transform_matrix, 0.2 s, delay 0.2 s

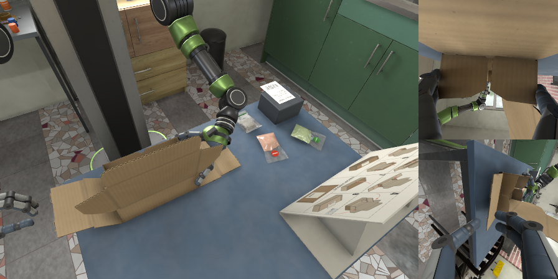R 455 -309 93, 18 80 -58, -16 60 78, 24, tips 0 -21 146, 12 20 147, -12 19 146. L 472 88 49, -5 -90 -44, 100 -7 2, 126, tips 0 86 138, 12 -83 141, -12 -83 141. Base. Camera 852 -83 640, -53 36 -77, 53 85 3
right matrix: -0.970 -0.163 0.181 0.455 0.047 0.604 0.796 -0.309 -0.240 0.780 -0.578 0.093; gripper: 0.024; thumb: 0.000 -0.021 0.146; index: 0.012 0.020 0.147; middle: -0.012 0.019 0.146
left matrix: 0.047 0.997 -0.053 0.472 0.437 -0.068 -0.897 0.088 -0.898 0.019 -0.439 0.049; gripper: 0.126; thumb: 0.000 0.086 0.138; index: 0.012 -0.083 0.141; middle: -0.012 -0.083 0.141
base: 0.000 0.000 0.000

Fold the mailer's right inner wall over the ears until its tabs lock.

right matrix: -0.970 -0.176 0.171 0.456 0.049 0.543 0.838 -0.294 -0.240 0.821 -0.518 0.043; gripper: 0.025; thumb: 0.000 -0.022 0.146; index: 0.012 0.020 0.146; middle: -0.012 0.021 0.146
left matrix: 0.049 0.997 -0.052 0.472 0.437 -0.068 -0.897 0.087 -0.898 0.021 -0.439 0.047; thumb: 0.000 0.053 0.149; index: 0.012 -0.052 0.151; middle: -0.012 -0.053 0.150
